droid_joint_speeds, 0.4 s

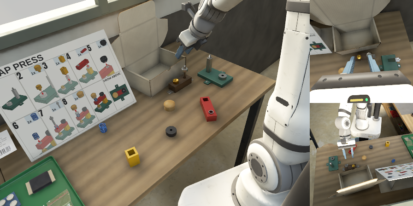R joints 7 5 121 30 27 130, 563 -13 173, 51 17 -84, 32 -95 0, 40. Torso joints 424. Camera -126 335 593, 72 -23 -65, -36 -93 -7

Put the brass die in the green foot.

[-0.13, 0.25, -0.15, -0.37, 0.08, 0.37, 0.64, 0.000]
